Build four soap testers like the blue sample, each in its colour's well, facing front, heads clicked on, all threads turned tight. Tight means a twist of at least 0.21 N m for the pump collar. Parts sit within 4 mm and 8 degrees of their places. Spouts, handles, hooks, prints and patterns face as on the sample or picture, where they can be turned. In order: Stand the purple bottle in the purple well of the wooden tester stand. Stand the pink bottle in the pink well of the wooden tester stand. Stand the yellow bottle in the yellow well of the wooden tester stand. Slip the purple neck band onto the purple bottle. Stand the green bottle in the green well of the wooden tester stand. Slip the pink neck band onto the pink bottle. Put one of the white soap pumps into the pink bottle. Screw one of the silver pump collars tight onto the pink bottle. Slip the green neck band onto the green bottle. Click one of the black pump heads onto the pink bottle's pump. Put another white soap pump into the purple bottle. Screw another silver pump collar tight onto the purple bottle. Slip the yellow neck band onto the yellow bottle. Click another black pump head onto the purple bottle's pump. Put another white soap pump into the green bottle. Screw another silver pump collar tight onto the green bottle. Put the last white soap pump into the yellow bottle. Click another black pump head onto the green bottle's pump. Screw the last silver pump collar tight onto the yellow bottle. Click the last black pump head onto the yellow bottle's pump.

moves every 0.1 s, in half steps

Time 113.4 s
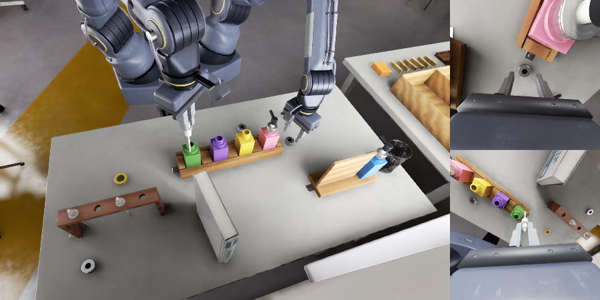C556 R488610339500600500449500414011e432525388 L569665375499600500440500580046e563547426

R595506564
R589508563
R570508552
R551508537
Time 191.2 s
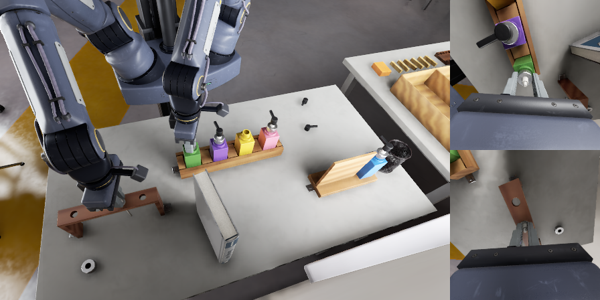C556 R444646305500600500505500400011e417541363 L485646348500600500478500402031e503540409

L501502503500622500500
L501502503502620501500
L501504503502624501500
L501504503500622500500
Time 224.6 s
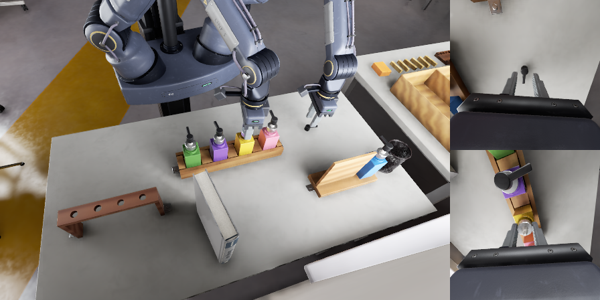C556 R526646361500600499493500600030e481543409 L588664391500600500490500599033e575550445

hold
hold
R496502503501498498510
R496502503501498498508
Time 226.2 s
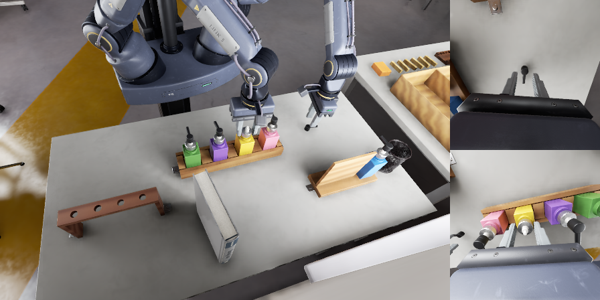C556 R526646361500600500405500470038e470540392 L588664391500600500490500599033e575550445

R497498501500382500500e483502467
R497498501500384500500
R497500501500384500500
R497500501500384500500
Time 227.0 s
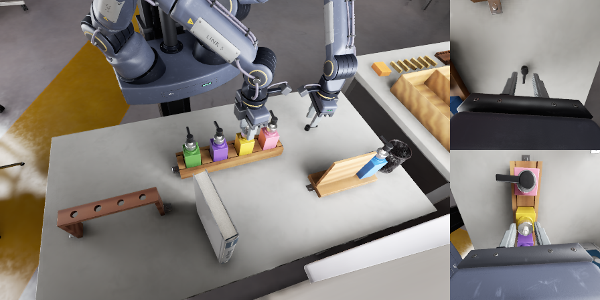C556 R526645361500600500539500408038e462543377 L588664391500600500490500599033e575550445

R497498501500384500500
R497500501500382500500
R497500501500380500500
R497500501500384500500
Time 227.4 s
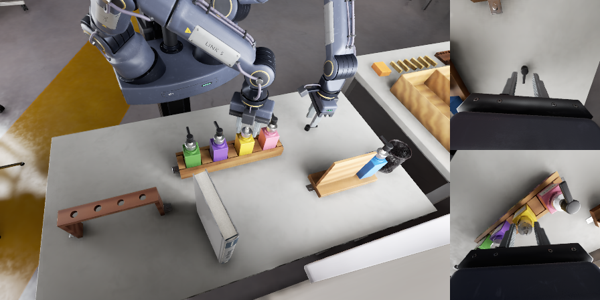C556 R526645361499600500598500483038e458547369 L588664391500600500490500599033e575550445

R497498501500382500500
R497498501500384500500
R497498501501392498486
R497500501501432498500
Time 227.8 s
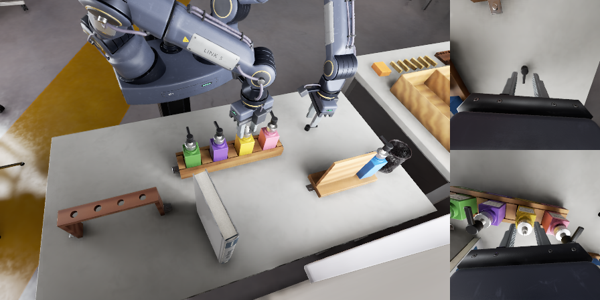C556 R526645361500600500580500559038e455551363 L588664391500600500490500599033e575550445

R497500501500476500500
hold
hold
hold
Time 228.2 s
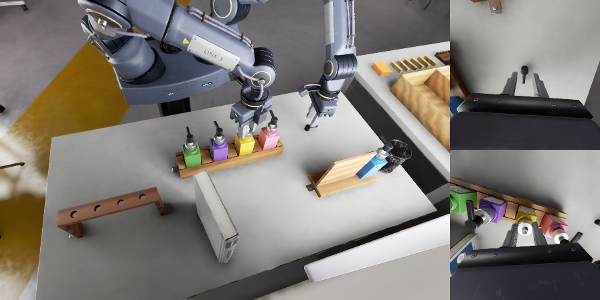C556 R526645361500600500578500563030e455552363 L588664391500600500490500599033e575550445

R497498501500508500500
R497498501500550500500
R497500501498594499490
R499500502498614499500
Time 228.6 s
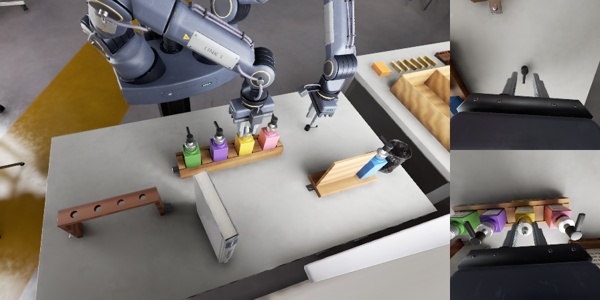C556 R526646361500600500598500521029e456550365 L588664391500600500490500599033e575550445

R499500502501616498500
R497502501501618498500
R497502501500616500500
R499502502500616500500
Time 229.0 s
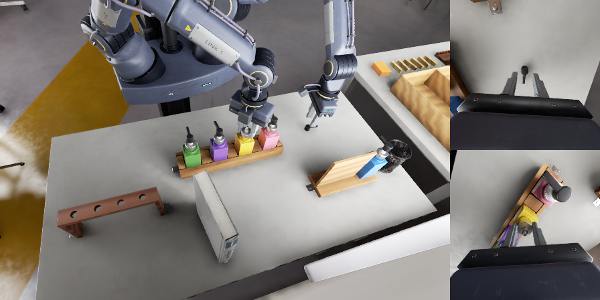C556 R526646361500600500579500438029e459546371 L588664391500600500490500599033e575550445

R499504502500620500500
R496504503500620500500
R496504503500618500500
R496504503500618500500
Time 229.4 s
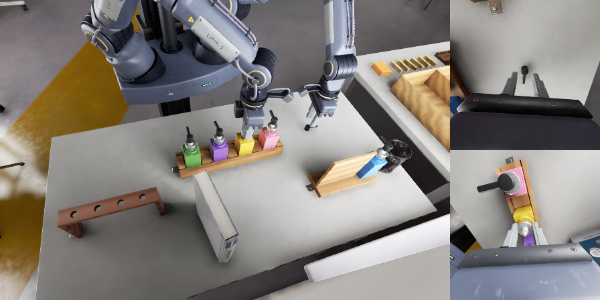C556 R526646361500600500500500400029e463543379 L588664391500600500490500599033e575550445

R496504503500616500500
R498504504501618498500
R498504504501616498500
R498504504500616500500
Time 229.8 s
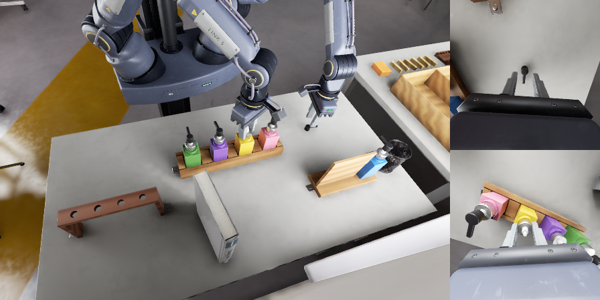C556 R526646361500600500431500428029e467541386 L588664391500600500490500599033e575550445

R498504504501618498500
R498504504501618498500
R498504504501616498500e530504542
R498504504501618498500
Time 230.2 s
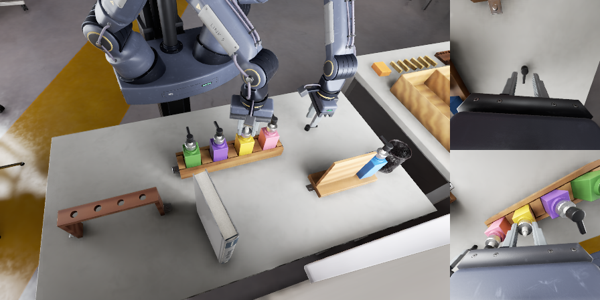C556 R525646361500600500402500521029e473540395 L588664391500600500490500599033e575550445

R498504504500616500500
R498504504500616500500
R498504504501616498500
R498504504501618498500
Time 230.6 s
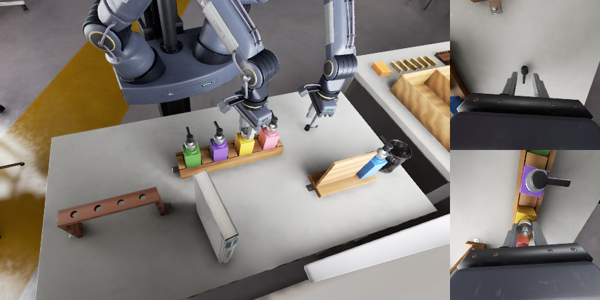C556 R526646361500600500454500589029e478542404 L588664391500600500490500599033e575550445

R498504504500608500500
R498504504500568500500
R498504504500522500500
hold
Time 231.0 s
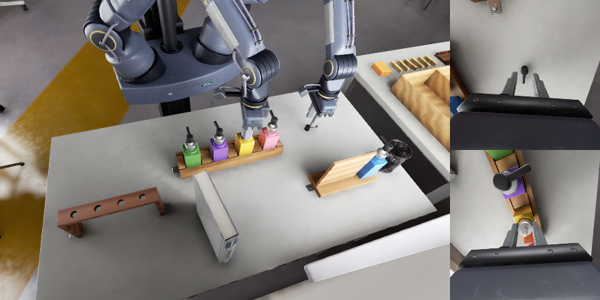C556 R526646361500600500494500600029e481544409 L588664391500600500490500599033e575550445

hold
R499504502500498500510
R499504502500498500509
hold
hold
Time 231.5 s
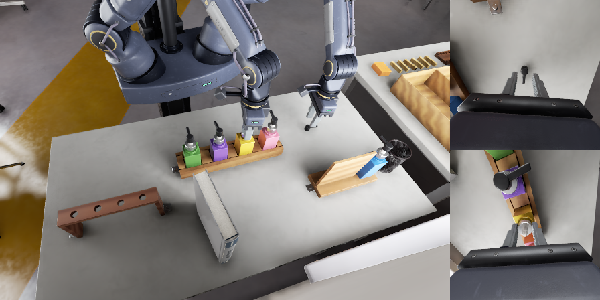C556 R526646361499600500494500600033e481544409 L588664391500600500490500599033e575550445

R496504503
hold
R496498503501492498500 L497500501
R497496501501452498500 L498512499
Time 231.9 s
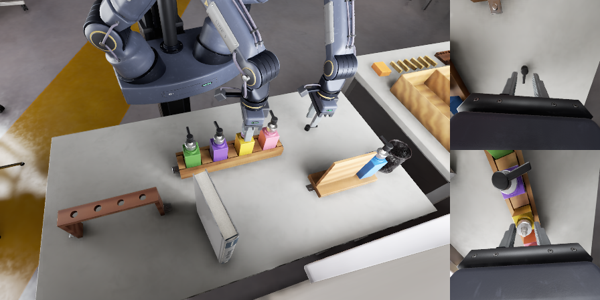C556 R526647361500600500491500600038e481544409 L588664391500600500490500599033e575550445

R496494500500406500500 L498526499
R497494501500384500500 L498538499
R497496501500384500500 L497540501
R498498499500384500500 L499528502
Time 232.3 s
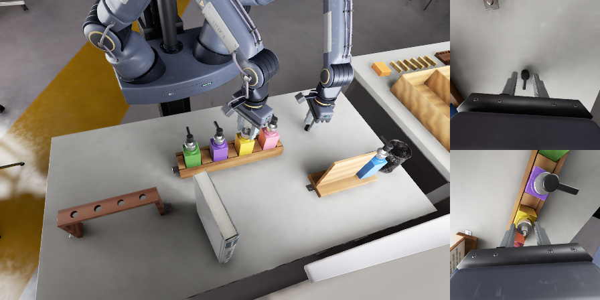C556 R526646361500600500424500565038e476541401 L589672391500600500490500599033e578554442

R497498501500382500500 L497516501498500499474
R497498501500384500500 L497506501
R497498501500382500500
R497500501500382500500
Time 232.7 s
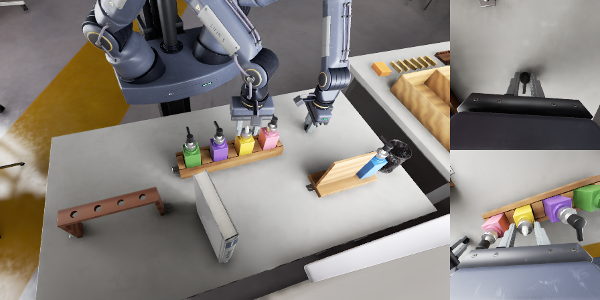C556 R526646361500600500402500482038e471540392 L589674391500600500490500599019e578556441

R497500501500382500500
R497498501501382498500
R497498501500382500500
R497500501500382500500
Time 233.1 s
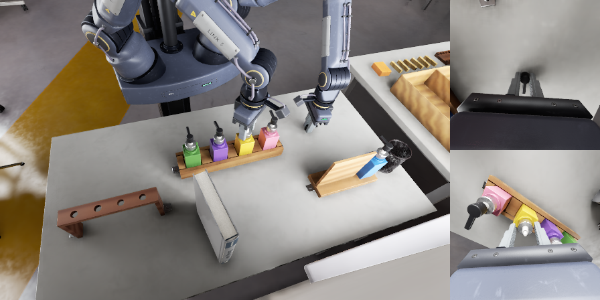C556 R526646361500600500443500418038e466541384 L589674391500600500490500599019e578556441

R499498502500382500500
R497498501500386500500
R497498501500384500500
R497500501500382500500
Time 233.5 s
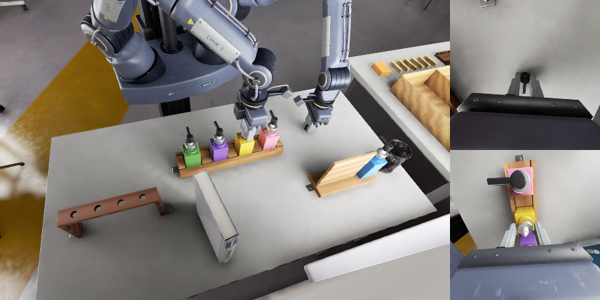C556 R526646361500600500538500408038e462544376 L589674391500600500490500599019e578556441

R497500501500382500500
R496500503500382500500
R497498501500382500500
R497498501500384500500
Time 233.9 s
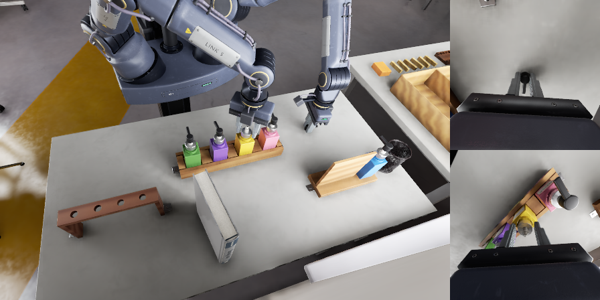C556 R526646361500600500596501472038e458547369 L589674391500600500490500599019e578556441

R497498501500384500500
R497500501500380500500
R497500501501392498485
R497498501501434498500
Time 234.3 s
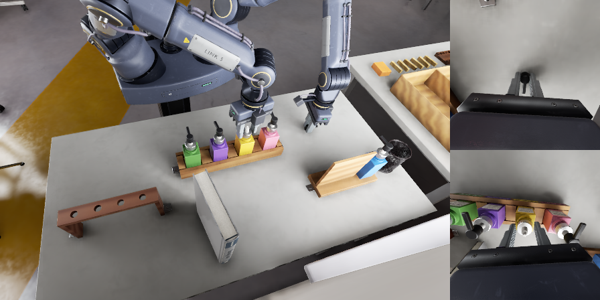C556 R526646361500600500584500554038e455552363 L589674391500600500490500599019e578556441

R497498501498476499500
hold
R499498502500500500500
hold
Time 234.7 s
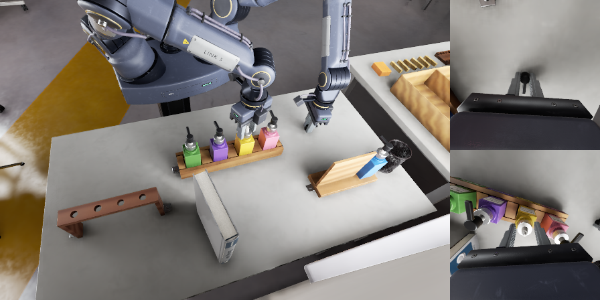C556 R526646361500600499578500563038e455552362 L589674391500600500490500599019e578556441

hold
hold
R497500501500508500500
R497500501500550500491
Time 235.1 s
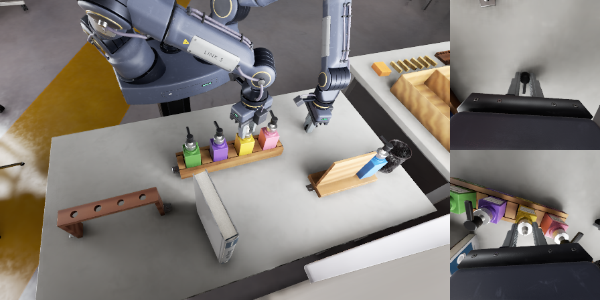C556 R526646361500600500578500563030e455552362 L589674391500600500490500599019e578556441

R497500501501594498500
R498502504501614498500
R498502504500620500500
R499502502500624500500
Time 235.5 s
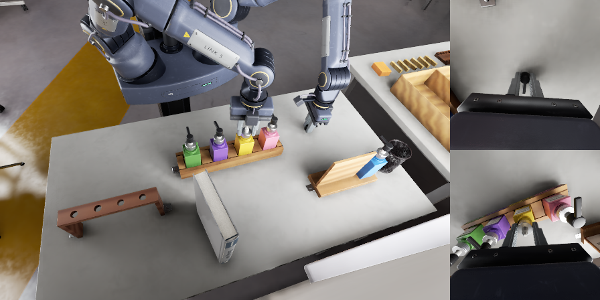C556 R525646361500600500599500490030e458548368 L588674391500600500490500599019e578556441

R500502500501622498500
R497502501501624498500
R497502501500624500500
R499504502500622500500
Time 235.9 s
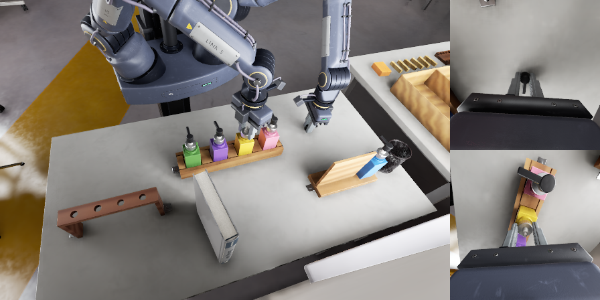C556 R526646361500600500555500417031e461544374 L589674391500600500490500599019e578556441

R497504501500622500500
R495502502500624500500e524488541
R495502502500624500500
R496502503500622500500
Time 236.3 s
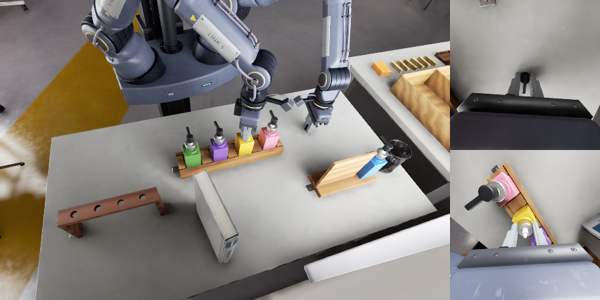C556 R526647361500600500469500405030e466542383 L589674391500600500490500599019e578556441

R496502503500620500500
R495502504501622498500
R497502505501612498504
R498500504502572501490
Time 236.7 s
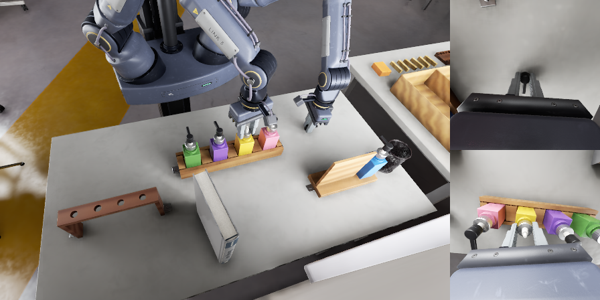C556 R525647361500600499408500461031e470540390 L589674391500600500490500599019e578556441

R498500504502530501490
R499500502
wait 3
R498500504501502498510
R498500504501502498509
